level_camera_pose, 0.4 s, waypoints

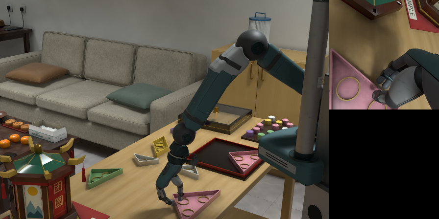R 47 799 1353, 37 93 7, -91 38 -18, 14, tips 15 33 124, 21 61 125, 5 61 125. Base. Camera 834, 0 33 94, 100 -1 0
R512700588537593507409538482014t500500500i500500500m500500500 B500500500

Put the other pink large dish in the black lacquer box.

R512704588537593507409538482014
